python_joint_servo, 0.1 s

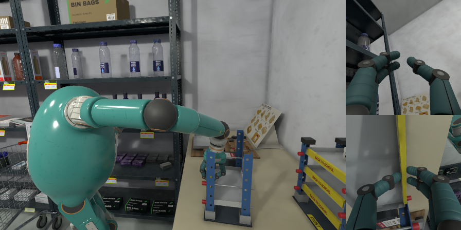R joints 76 80 -84 86 111 -64 -125, 475 -382 93, 1 23 -97, -78 61 14, 9, tips 0 -12 143, 12 13 145, -12 14 146. L joints -18 33 -11 127 21 55 68, 289 249 321, 50 -26 83, -5 -96 -27, 12, tips 0 15 145, 12 -14 147, -12 -14 146. Torso joints 480. Base. Camera 14 -1000 539, 41 89 -21, 90 -43 -3
right.servo_j([1.327, 1.394, -1.465, 1.501, 1.931, -1.113, -2.186])
right.gripper.move(0.009)
right.move_thumb(0.000, -0.012, 0.143)
right.move_index(0.012, 0.013, 0.145)
right.move_middle(-0.012, 0.014, 0.146)
left.servo_j([-0.319, 0.569, -0.191, 2.218, 0.358, 0.957, 1.190])
left.gripper.move(0.012)
left.move_thumb(0.000, 0.015, 0.145)
left.move_index(0.012, -0.014, 0.147)
left.move_middle(-0.012, -0.014, 0.146)
torso.move(0.480)
base.move(0.000, 0.000, 0.000)

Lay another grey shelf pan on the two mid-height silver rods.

right.servo_j([1.352, 1.434, -1.444, 1.559, 1.936, -1.144, -2.151])
right.gripper.move(0.011)
right.move_thumb(0.000, -0.014, 0.144)
right.move_index(0.012, 0.015, 0.145)
right.move_middle(-0.012, 0.016, 0.146)
left.servo_j([-0.320, 0.569, -0.192, 2.216, 0.358, 0.958, 1.190])
left.gripper.move(0.013)
